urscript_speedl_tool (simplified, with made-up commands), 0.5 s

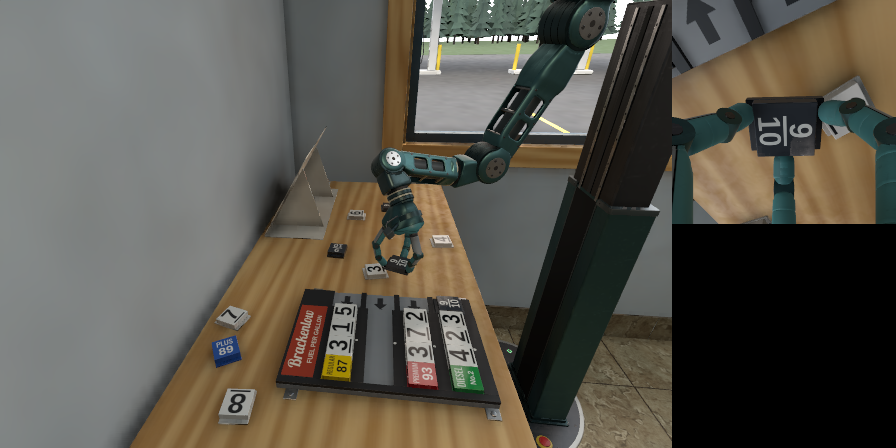R 154 506 762, 0 100 -2, -50 1 86, 52, tips 0 -36 153, 35 20 153, -23 13 150. Base. Camera 573, -1 47 89, 100 1 0

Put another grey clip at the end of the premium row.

speedl(in_tool([0.068, -0.183, 0.038, 0.00, 0.01, -0.68]), a=5)
rq_move(190)
set_thumb([0.000, 0.000, 0.000])
set_index([0.000, 0.000, 0.000])
set_middle([0.000, 0.000, 0.000])
set_base([0.000, 0.000, 0.000])
